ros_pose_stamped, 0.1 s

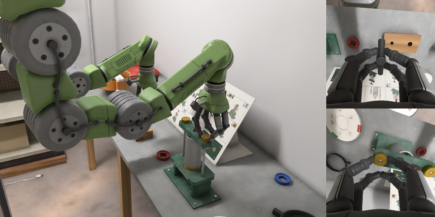R 542 -119 244, 0 0 -100, -26 97 0, 23, tips 19 -19 146, 18 19 146, -18 4 141, -18 -6 142. L 500 263 172, -1 -1 -100, -1 100 -1, 7, tips 19 13 146, 18 -11 146, -18 -11 146, -18 12 146. Base. Camera 24 -776 756, 42 78 -46, 89 -46 2
right_pose: {position: {x: 0.5416, y: -0.1194, z: 0.2439}, orientation: {x: -0.131, y: 0.991, z: -0.002, w: 0.001}}
right_gripper: {position: 0.0226}
right_thumb: {thumb_x: 0.0190, thumb_y: -0.0191, thumb_z: 0.1461}
right_index: {index_x: 0.0184, index_y: 0.0195, index_z: 0.1463}
right_middle: {middle_x: -0.0184, middle_y: 0.0043, middle_z: 0.1411}
right_ring: {ring_x: -0.0184, ring_y: -0.0060, ring_z: 0.1416}
left_pose: {position: {x: 0.5000, y: 0.2626, z: 0.1716}, orientation: {x: 0.007, y: -1.000, z: 0.005, w: 0.003}}
left_gripper: {position: 0.0075}
left_thumb: {thumb_x: 0.0187, thumb_y: 0.0128, thumb_z: 0.1456}
left_index: {index_x: 0.0184, index_y: -0.0107, index_z: 0.1462}
left_middle: {middle_x: -0.0184, middle_y: -0.0110, middle_z: 0.1461}
left_ring: {ring_x: -0.0184, ring_y: 0.0125, ring_z: 0.1459}
base: {forward: 0.0000, left: 0.0000, turn_left: 0.000}

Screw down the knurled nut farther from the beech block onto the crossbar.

right_pose: {position: {x: 0.5424, y: -0.1190, z: 0.2456}, orientation: {x: -0.131, y: 0.991, z: -0.003, w: 0.000}}
right_gripper: {position: 0.0076}
right_thumb: {thumb_x: 0.0184, thumb_y: 0.0148, thumb_z: 0.1276}
right_index: {index_x: 0.0184, index_y: -0.0270, index_z: 0.1163}
right_middle: {middle_x: -0.0184, middle_y: -0.0246, middle_z: 0.1201}
right_ring: {ring_x: -0.0184, ring_y: 0.0226, ring_z: 0.1213}
left_pose: {position: {x: 0.5000, y: 0.2630, z: 0.1718}, orientation: {x: 0.007, y: -1.000, z: 0.005, w: 0.003}}
left_gripper: {position: 0.0000}
left_thumb: {thumb_x: 0.0187, thumb_y: -0.0040, thumb_z: 0.1376}
left_index: {index_x: 0.0184, index_y: 0.0115, index_z: 0.1351}
left_middle: {middle_x: -0.0184, middle_y: 0.0111, middle_z: 0.1351}
left_ring: {ring_x: -0.0184, ring_y: -0.0105, ring_z: 0.1348}
base: {forward: 0.0000, left: 0.0001, turn_left: 0.000}
